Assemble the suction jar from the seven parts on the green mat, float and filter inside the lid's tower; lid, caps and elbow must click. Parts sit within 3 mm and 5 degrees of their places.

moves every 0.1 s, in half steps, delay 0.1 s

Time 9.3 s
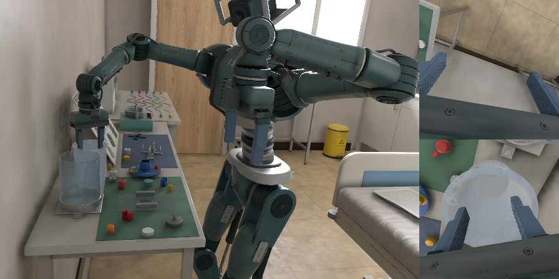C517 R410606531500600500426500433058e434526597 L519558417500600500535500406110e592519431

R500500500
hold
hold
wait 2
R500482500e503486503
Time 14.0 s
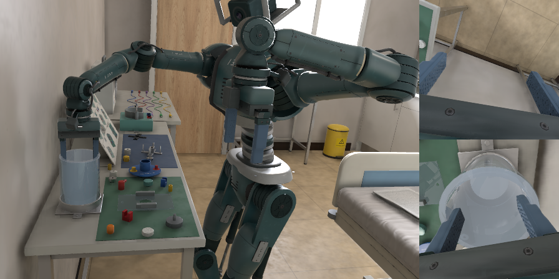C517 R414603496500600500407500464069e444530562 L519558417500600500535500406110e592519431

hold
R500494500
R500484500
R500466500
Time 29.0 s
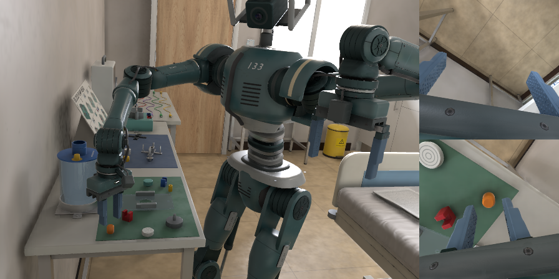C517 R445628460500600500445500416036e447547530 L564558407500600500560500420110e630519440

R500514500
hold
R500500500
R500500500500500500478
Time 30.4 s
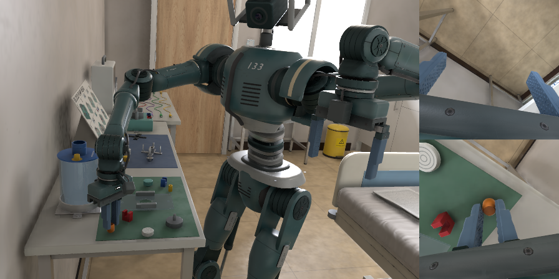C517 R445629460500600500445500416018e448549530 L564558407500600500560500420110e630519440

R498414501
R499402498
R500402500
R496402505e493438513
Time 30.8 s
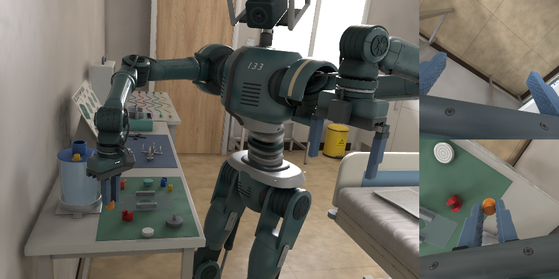C517 R445611460500600500445500416018e445539532 L564558407500600500560500420110e630519440

R491402509
R483406518
R475412529
R458420545499498498500
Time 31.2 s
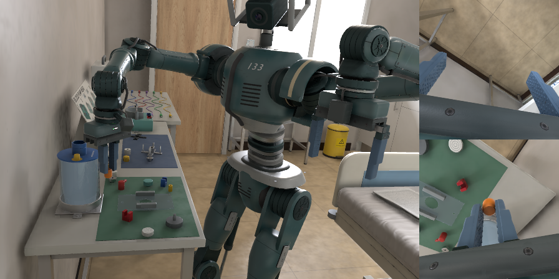C517 R442590463500600500445500416018e443527536 L564558407500600500560500420110e630519440

R446430559501496497500
R434446572502496499500
R431460578500496500500
R428470582500496500500
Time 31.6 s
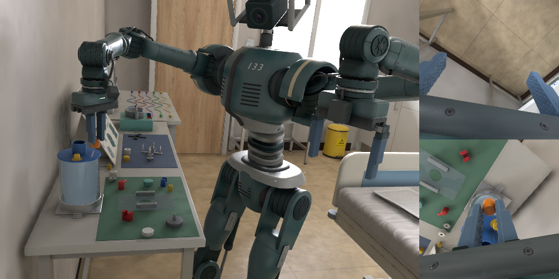C517 R430577476500600500447500415018e437519549 L564558407500600500560500420110e630519440

R428476582502496499500
R434500576502496499500
R446524563500496500500
R468540538e490512533
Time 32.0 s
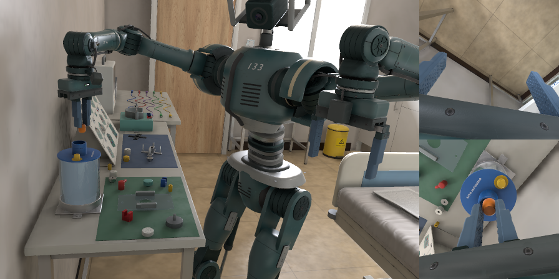C517 R416574493501600500450500413018e432518565 L564558407500600500560500420110e630519440

R489542513
R498526501
hold
hold
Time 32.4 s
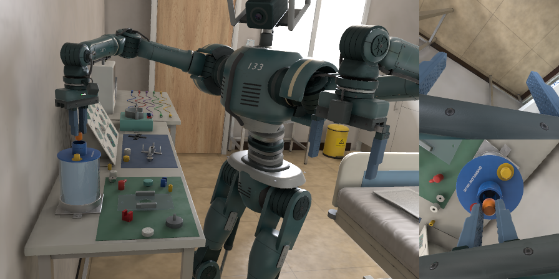C517 R413581496501600500451500413018e430521569 L564558407500600500560500420110e630519440

hold
R500506500
R499514498
R500522500
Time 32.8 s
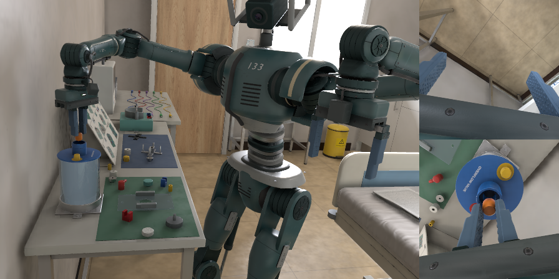C517 R413581496501600500451500413018e430521569 L564558407500600500560500420110e630519440

R500524500
R500522500
R500516500
hold
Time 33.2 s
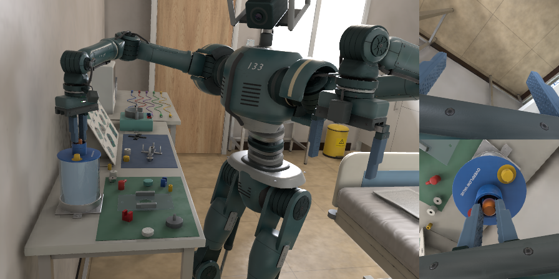C517 R413586496501600500451500413018e430523569 L564558407500600500560500420110e630519440

R500504500
hold
hold
R500500500501500502510
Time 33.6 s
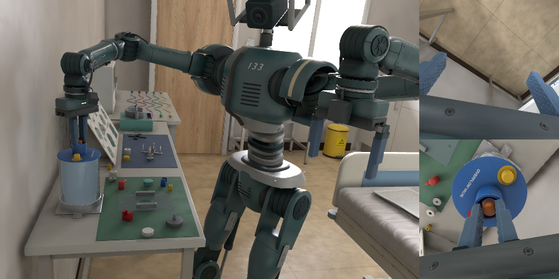C517 R413587496501600500451500413018e430524569 L564558407500600500560500420110e630519440

hold
R500500500500500500500
hold
R500498500
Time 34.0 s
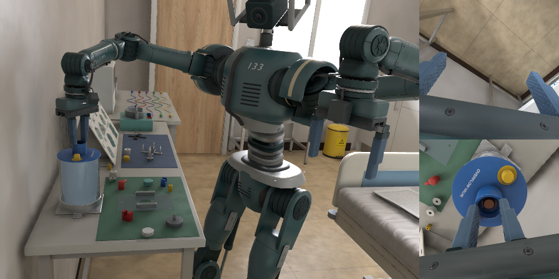C517 R413587496500600500450500413028e430524569 L564558407500600500560500420110e630519440

R500484500
R505470497
R524460485500496500500
R547462470500490500519
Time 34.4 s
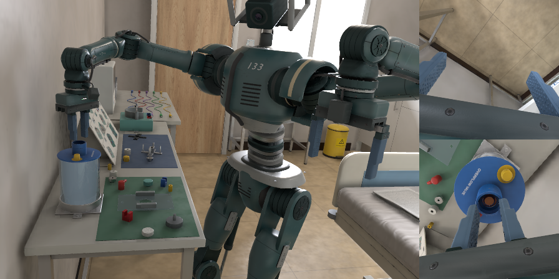C517 R414583496500600500451500413028e430523569 L564558407500600500560500420110e630519440

R570486457500486500500
R582512449500484500500
R585528447500484500500
R585528447500484500500e516502446
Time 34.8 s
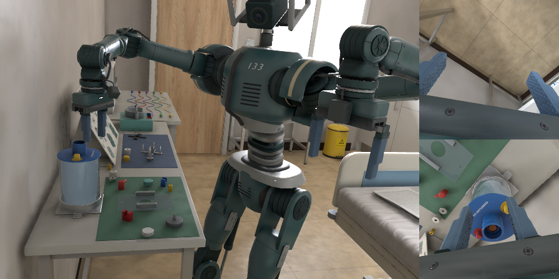C517 R429581486500600500460500408047e432520562 L564558407500600500560500420110e630519440

R588528448500484500500
R585528447500484500500
R585532447500482500500
R582534449500482500500
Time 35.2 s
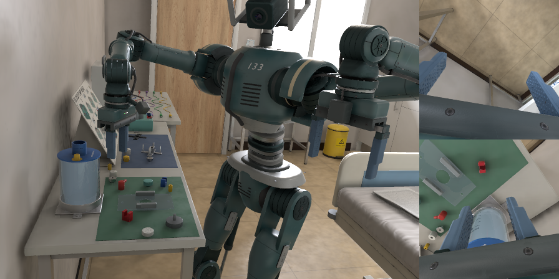C517 R447587475500600500472500404047e436522550 L564558407500600500560500420110e630519440

R577546454500482500500
R570560457500482500500
R559576466499488498500
R545586474497494499500
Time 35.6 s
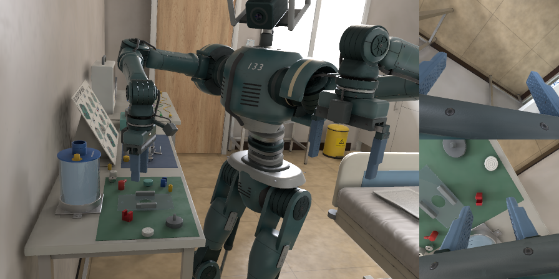C517 R463598465500600501484501401047e442527537 L564558407500600500560500420110e630519440

R529592482
R516590491
R507570496500500500500e514530483
R502544499e509516491
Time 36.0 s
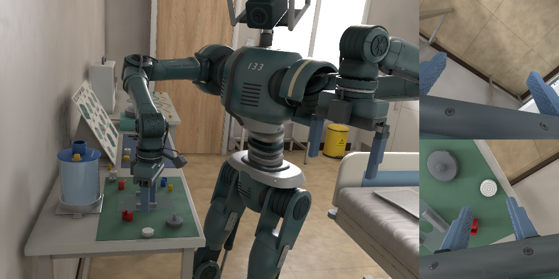C517 R469618462500600500486500401047e447538530 L564558407500600500560500420110e630519440

R500520500e502510499
hold
hold
hold
R498512501
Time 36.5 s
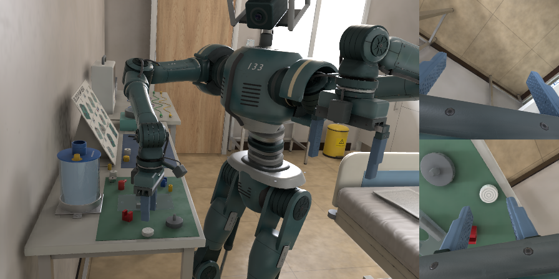C517 R469622462500600500486500401047e448541529 L564558407500600500560500420110e630519440

R498528501
R498546501
R498554501
R500548500
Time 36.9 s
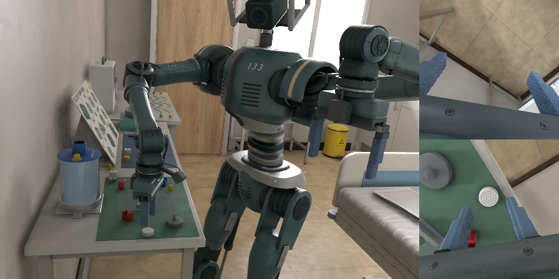C517 R469627462500600500486500401047e448544528 L564558407500600500560500420110e630519440

R500534500
R501518502
R500506500
hold
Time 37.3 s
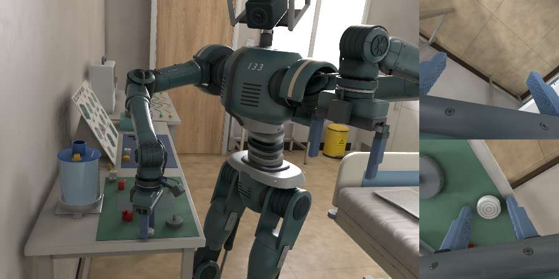C517 R469635462500600500486500401047e450549528 L564558407500600500560500420110e630519440

R500500500500500500480
hold
hold
hold
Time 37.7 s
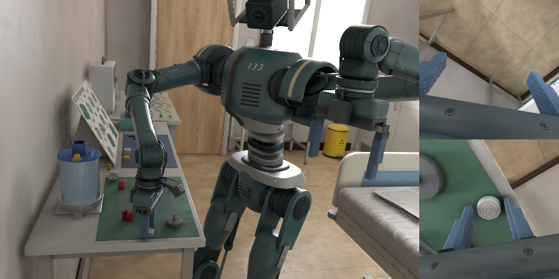C517 R469635462500600500486500401036e450549528 L564558407500600500560500420110e630519440

hold
hold
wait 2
R500484500500500500496
R500464500
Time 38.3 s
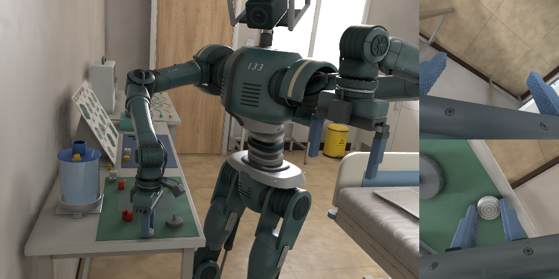C517 R469635462500600500486500401029e450549528 L564558407500600500560500420110e630519440

R499440498500500500505
R500422500
R498410501
R496408502
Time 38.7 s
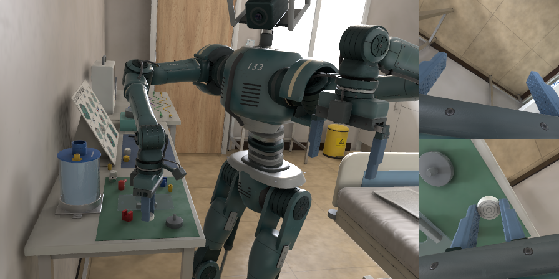C517 R469621462500600500486500401029e448542529 L564558407500600500560500420110e630519440

R493408504
R486410508
R476414515
R466418521
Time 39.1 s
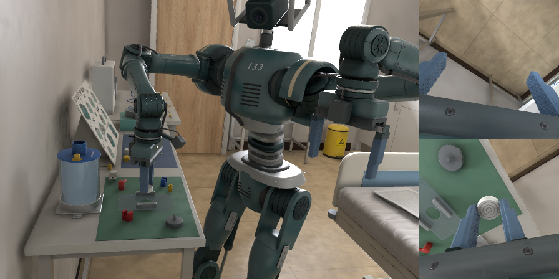C517 R467601463500600500486500401029e445531533 L564558407500600500560500420110e630519440

R453424527500492500500
R443430533500482500500
R432438542500476500500
R423450546502474499500e476474556
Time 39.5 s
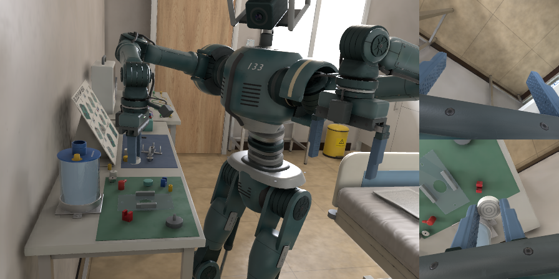C517 R456585470500600499494499400029e440523541 L564558407500600500560500420110e630519440

R416462550502474499500
R412472552500476500500
R411478555500476500500
R411480555501476502500
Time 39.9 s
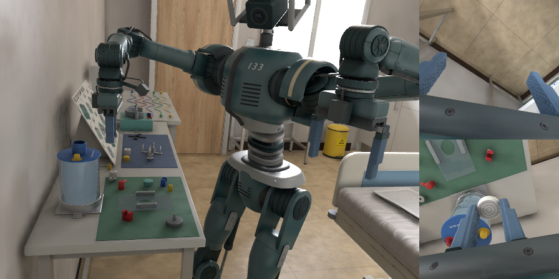C517 R438577481500600500513499401029e435519554 L564558407500600500560500420110e630519440

R410480553501476502500
R412484552500478500500
R423508546500480500500
R440536537500484500500
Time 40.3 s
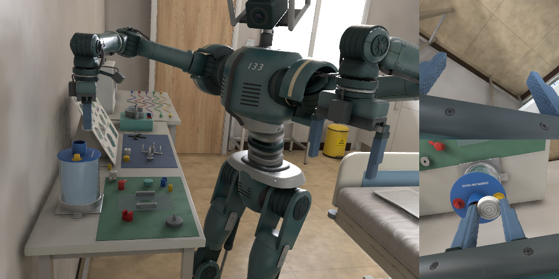C517 R419574492500600499529499404029e431520565 L564558407500600500560500420110e630519440

R466546521501490502500
R488538507
R500522500
hold
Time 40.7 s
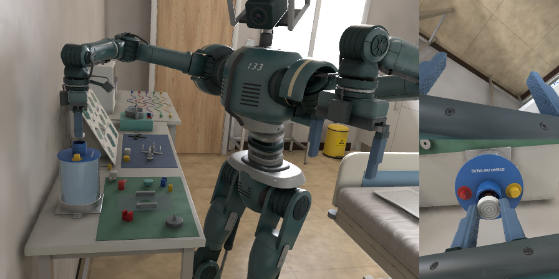C517 R413582496499600500536500407029e430525569 L564558407500600500560500420110e630519440

hold
hold
R500508500
R500516500
R498522501
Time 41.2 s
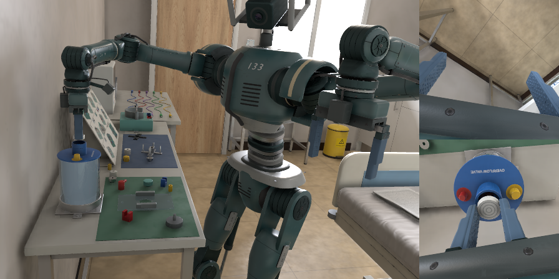C517 R413583496499600500535500406029e430525569 L564558407500600500560500420110e630519440

R498520501
R501514502
hold
R500500500
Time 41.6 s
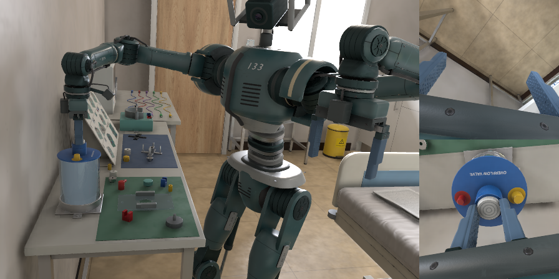C517 R413587496499600500535500406029e429527569 L564558407500600500560500420110e630519440

hold
R500500500500500500511
hold
hold
hold
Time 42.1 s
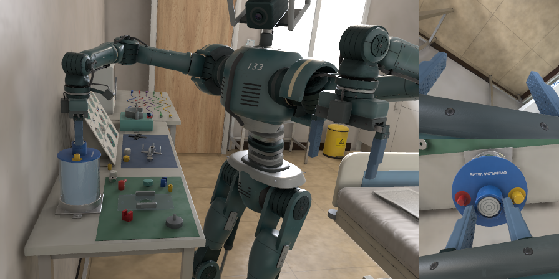C517 R413587496499600500535500406040e429527569 L564558407500600500560500420110e630519440

R500498500
R500486500
R504472503500498500500e503480505
R517462523500488500500
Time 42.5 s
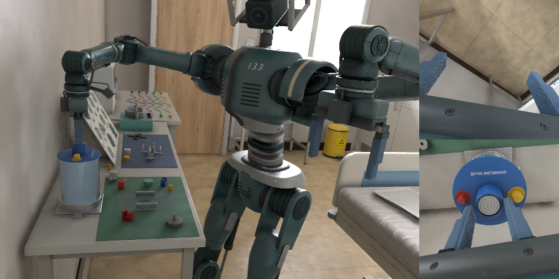C517 R413585496499600500535500406040e429527570 L564558407500600500560500420110e630519440

R535464545501476497497
R549488562501466497500
R556516570501458497500
R555542568502454499500
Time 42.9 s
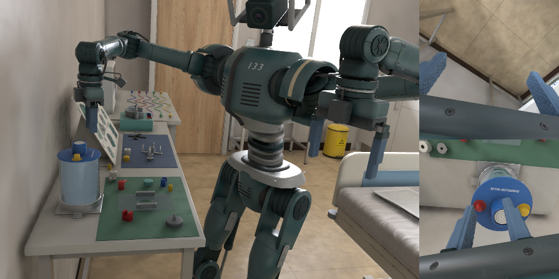C517 R421580506500600500553500415037e429523579 L564558407500600500560500420110e630519440

R549560562499454498500
R543574554499456498500
R538582550501458497500e503526539
R534584543502458499500
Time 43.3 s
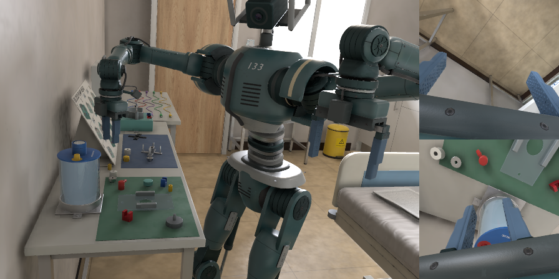C517 R431594519500600499578500437037e429529593 L564558407500600500560500420110e630519440

R532586537500458500500
R525590530500470500500
R515586519
R507566510500496500500
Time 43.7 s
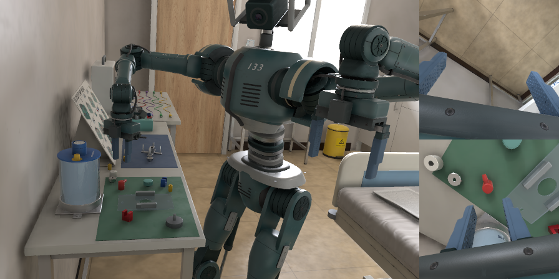C517 R437613526500600500591500459037e429536598 L564558407500600500560500420110e630519439

R504542503
R500520500
hold
hold
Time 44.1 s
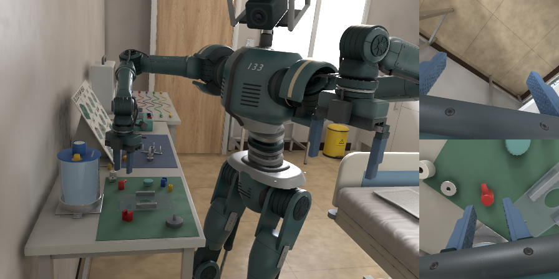C517 R437621527500600500591500460037e429540597 L564558407500600500560500420110e630519439

hold
R496512497
R494528497
R494544497
R495550498
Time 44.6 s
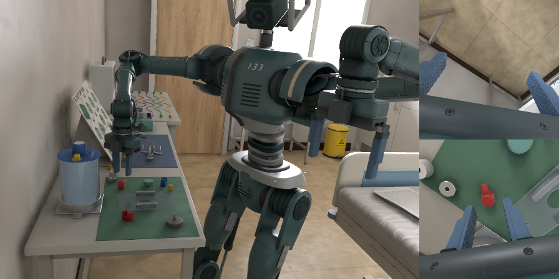C517 R437623526500600500591500460037e429541596 L564558407500600500560500420110e630519439

R497544499
R500534500
R500520500
hold
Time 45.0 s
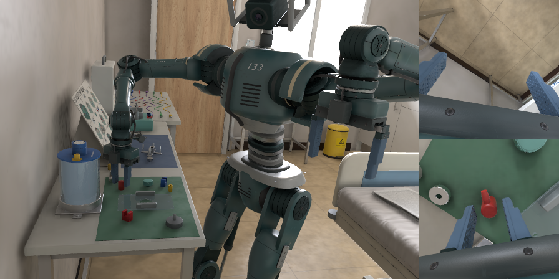C517 R436632526500600500591500460037e429546594 L564558407500600500560500420110e630519439

hold
R500498500500498500463
hold
hold
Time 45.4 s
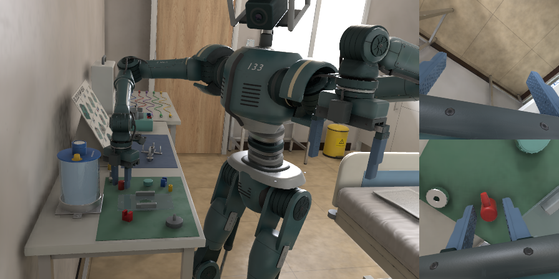C517 R436633526500600500592500460034e429546593 L564558407500600500560500420110e630519439

hold
hold
hold
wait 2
R500484500
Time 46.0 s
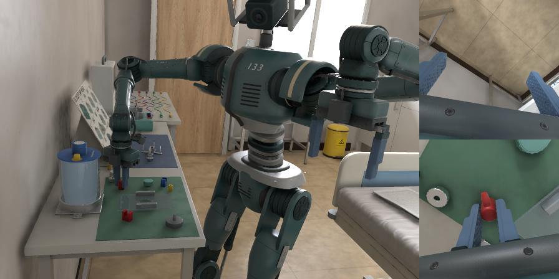C517 R436633526500600500592500460020e429546593 L564558407500600500560500420110e630519439

R500466500e499478503
R499440498
R500420500502502499500
R500410500
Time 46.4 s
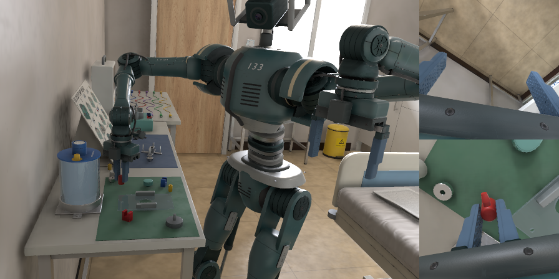C517 R436626526500600500592500460020e429542595 L564558407500600500560500420110e630519440

R499406498
R499408498
R499408498
R495408496
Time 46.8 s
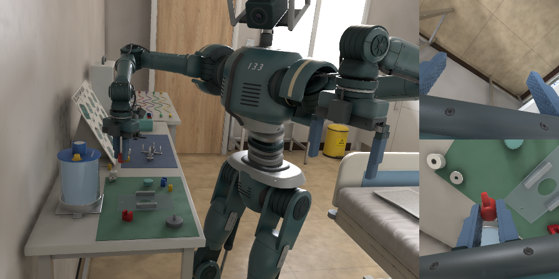C517 R436607526500600500591500460020e430534599 L564558407500600500560500420110e630519440

R488410491500502500500e504458500
R476422481500514500500
R468436474500528500500
R461452471500546500500
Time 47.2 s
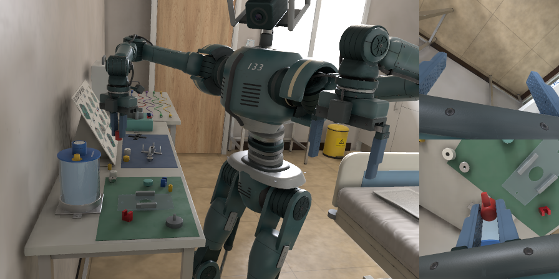C517 R433588524500600500590500456020e430526599 L564558407500600500560500420110e630519440

R456462465501560502500
R449470460501566502500
R443476458500568500500
R443482458500566500500
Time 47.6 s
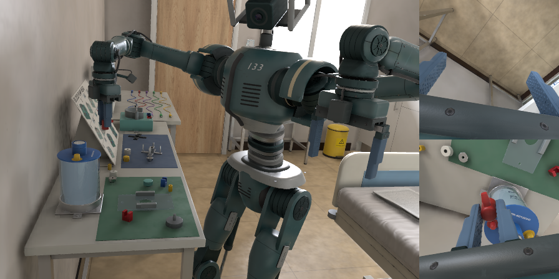C517 R424579517500600501565500424020e430523591 L564558407500600500560500420110e630519440

R446490459501564502500e499488448
R456514465501550502500e500496457
R466538475499534503500
R482548487
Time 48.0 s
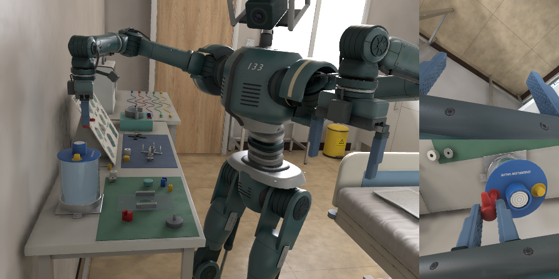C517 R413577508501600501526500403020e429521581 L564558407500600500560500420110e630519440

R494540497500504500500
R501522502500500500500
hold
R500500500
